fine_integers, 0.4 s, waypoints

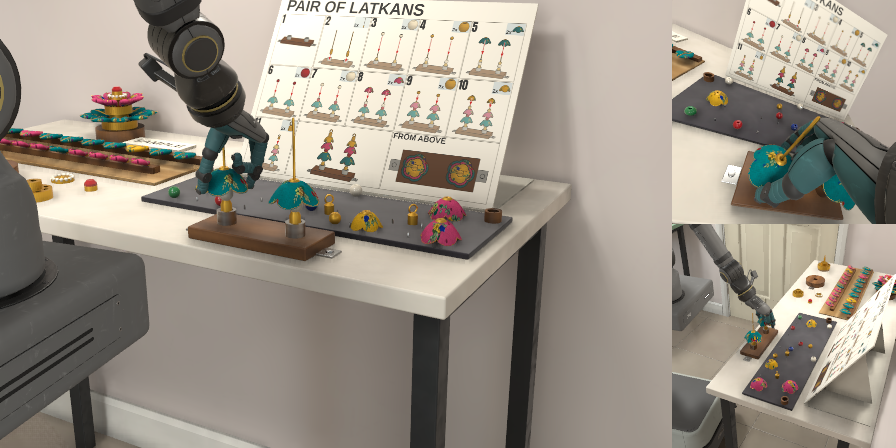R 470 -23 68, 8 31 -95, 87 -48 -9, 38, tips 13 2 105, 12 70 106, 5 36 61. Camera -422 -512 344, 89 35 -31, 36 -93 0
47038,-2340,6751,-24974,-14527,-3303,3841,1269,197,10487,1244,6960,10565,542,3635,6075

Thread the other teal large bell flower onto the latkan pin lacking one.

47036,-2328,6757,-24969,-14526,-3306,4087,1266,-33,10483,1243,7171,10564,543,3631,6110
